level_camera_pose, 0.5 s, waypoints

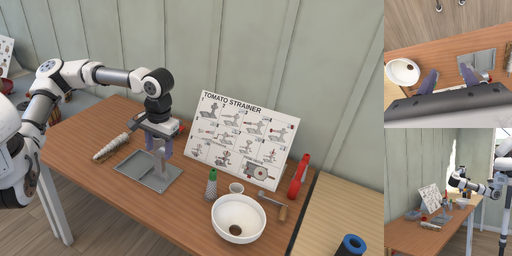R -81 533 647, -2 100 1, -85 -3 52, 58. Base. Camera 814, 2 57 82, 100 -4 0
R480633412498600501415497552058 B500500500

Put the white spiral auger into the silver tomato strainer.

R452648450492600504415491552058
